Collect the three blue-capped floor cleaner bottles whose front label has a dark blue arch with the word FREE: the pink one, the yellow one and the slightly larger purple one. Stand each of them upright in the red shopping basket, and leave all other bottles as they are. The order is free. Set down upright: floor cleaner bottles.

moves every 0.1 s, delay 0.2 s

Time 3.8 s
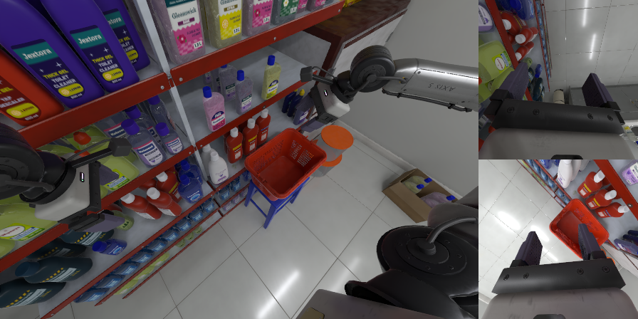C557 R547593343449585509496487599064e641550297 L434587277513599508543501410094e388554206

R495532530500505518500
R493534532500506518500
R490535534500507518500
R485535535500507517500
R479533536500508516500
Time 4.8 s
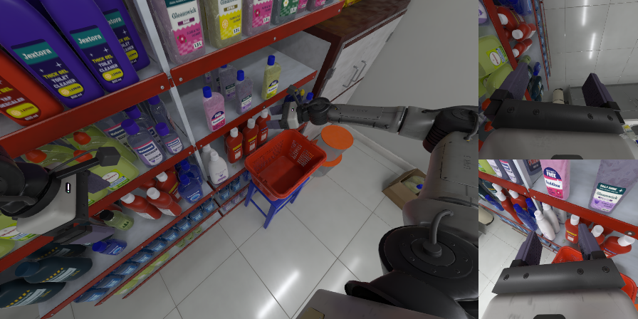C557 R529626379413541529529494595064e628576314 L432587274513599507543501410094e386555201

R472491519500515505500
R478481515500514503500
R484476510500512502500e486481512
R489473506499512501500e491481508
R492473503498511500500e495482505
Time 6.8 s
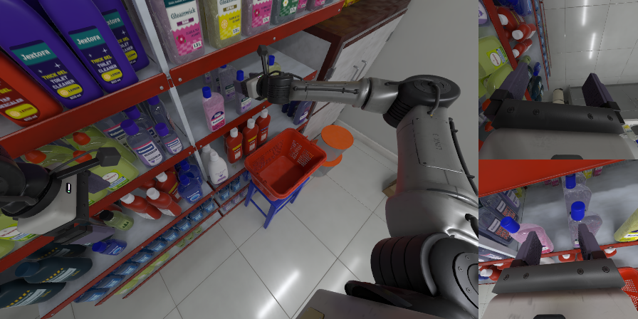C558 R504598397442535574579501562064e605568330 L432587274513599507543501410094e386555200

B500446500
B500440500
B500438499
B500439499
B500443500
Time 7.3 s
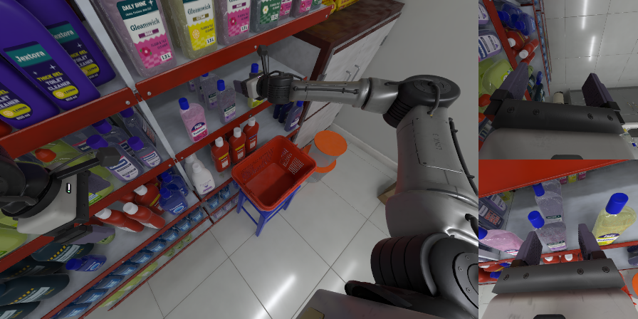C557 R505597397442535574579500562064e603568328 L432587274513599507543501410094e384555198

B500450500
B500460500
B500473500
B500487500
hold
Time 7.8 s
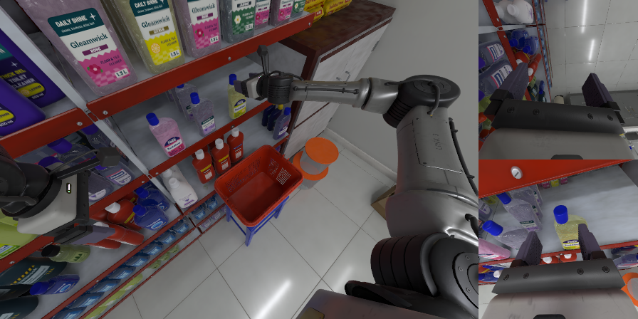C557 R505597397442535574578500562064e604568329 L432587274513599508543501410094e385555199

hold
hold
hold
hold
hold
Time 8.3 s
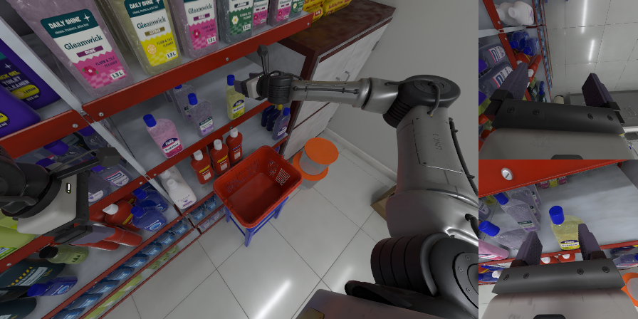C557 R505597397442535574578500562064e605568330 L432587274513599507543501410094e386555201

R493503507
R486506516
R481507521
R481508522
R481508522501500500500
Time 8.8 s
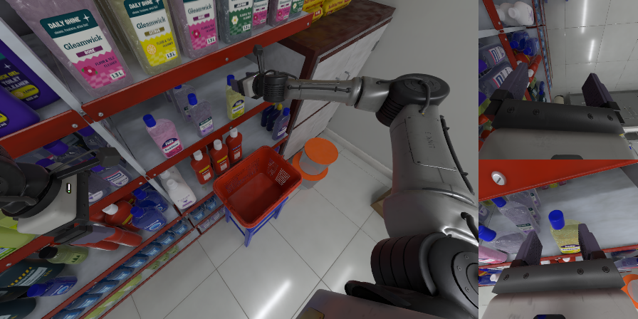C557 R501599401442535573578500562064e601568332 L432587274513599507543501410094e386555201

R482508520501500500460
R486506516500500500460
R490504511500500500460
R495502506
R499501502500500500460
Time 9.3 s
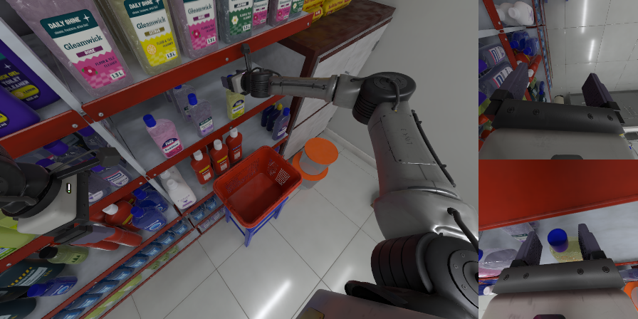C557 R492603412442534574578500562064e588570337 L432587274513599507543501410094e386555201

R500500500500500500460
R500500500500500500460
R500500499500500500464
hold
hold
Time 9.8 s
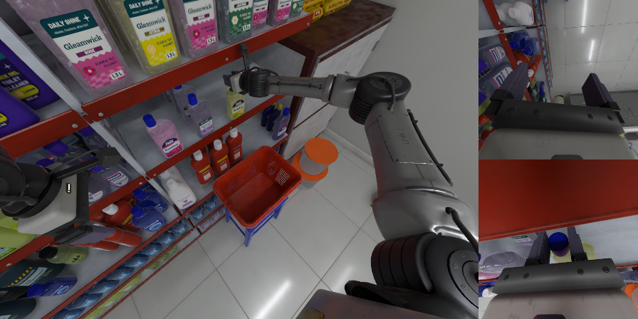C557 R491603413441534574578500562032e586570337 L432587274513599507543501410094e386555201

R500500500
hold
hold
R500492500
R500485500
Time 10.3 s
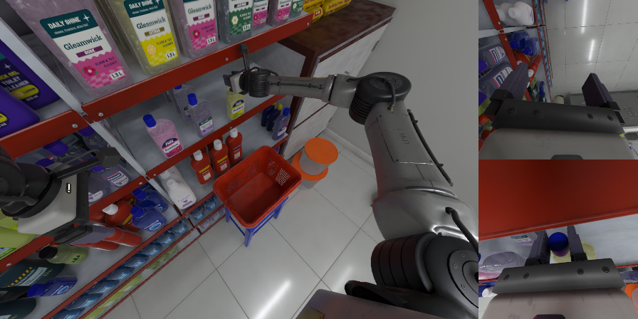C557 R491603413441534574578500562032e586571337 L432587274513599507543501410094e386555201

R500480501
R501481500501500500500
R506487494
R513495488501502500500
R523499481501507500500
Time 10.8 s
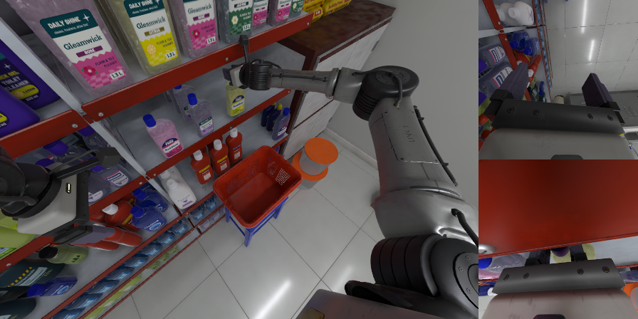C557 R491596412441534574578500562032e587567337 L432587274513599507543501410094e386555201

R530501476500512500500
R534503476500516500500
R534505478500518500500
R534514478501518500500
R535524477501518500500e514505494
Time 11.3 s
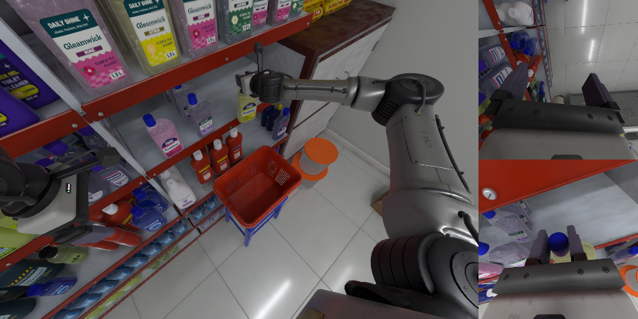C558 R506597401457534584589500546032e599569333 L432587274513599507543501410094e386555201

R533534477500516500500e512508494
R530539479500514500500e507512496
R527545482500513500500
R524547485500512500500
R519549489500511499500
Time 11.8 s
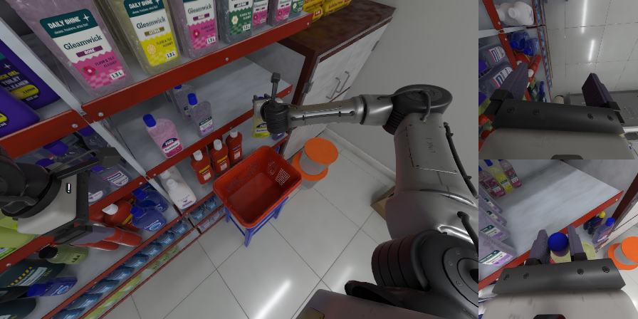C557 R523614389483533593598500518032e607573329 L432587274513599507543501410094e386555201

R516550492500510499500
R513549493500507500500
R511547493500505500500e488515503
R508540493
R506530494
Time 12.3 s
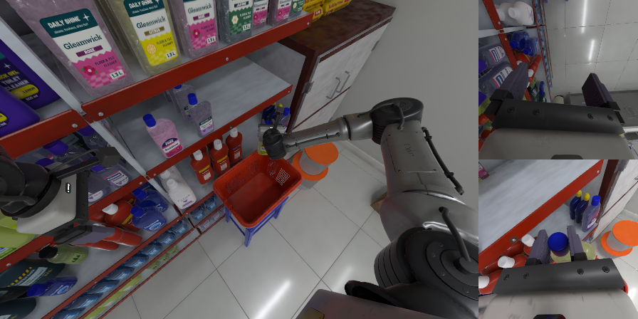C557 R532641383499533594600501501032e603583330 L432587274513599507543501410094e386555201

R505522495
R504514497499499499500
R501506499
hold
hold
